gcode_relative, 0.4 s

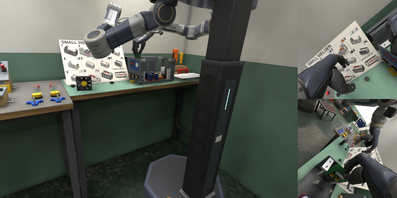R 441 122 1016, 16 8 -98, -6 100 7, 0, tips 16 40 124, 24 53 125, 7 52 126, -10 43 56, -22 42 51. L 465 304 1038, 0 0 -100, -100 1 0, 60, tips 15 -10 124, 24 -84 125, 6 -84 125, -10 -41 66, -21 -40 59. Base. Camera -550 689 1104, 78 -53 -34, -55 -83 5

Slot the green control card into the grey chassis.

T1 G91 G1 X-0.2 Y0.6 Z-10.9 A1.0 B0.3 C0.0 S0.0
T1 M100 (index) 0.8 1.1 0.1
T2 G91 G1 X0.0 Y0.0 Z0.0 A0.0 B0.0 C0.0 S60.1
